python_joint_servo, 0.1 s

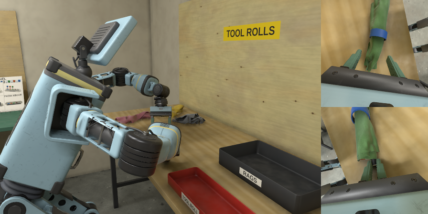R joints 105 74 -92 131 84 -39 -16, 420 -192 16, 24 61 -75, 94 -35 1, 13. L joints 131 25 -106 93 119 -63 -58, 495 25 70, -19 -38 -91, -89 45 0, 73. Torso joints 342. Base. Camera 11 -1136 501, 37 90 -24, 92 -39 -2
right.servo_j([1.830, 1.284, -1.611, 2.290, 1.473, -0.686, -0.279])
right.gripper.move(0.013)
left.servo_j([2.289, 0.437, -1.843, 1.629, 2.085, -1.107, -1.004])
left.gripper.move(0.073)
torso.move(0.342)
base.move(0.000, 0.000, 0.000)

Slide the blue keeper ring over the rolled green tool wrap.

right.servo_j([1.832, 1.284, -1.610, 2.291, 1.475, -0.686, -0.280])
right.gripper.move(0.007)
left.servo_j([2.321, 0.370, -1.856, 1.662, 2.056, -1.078, -0.893])
left.gripper.move(0.076)
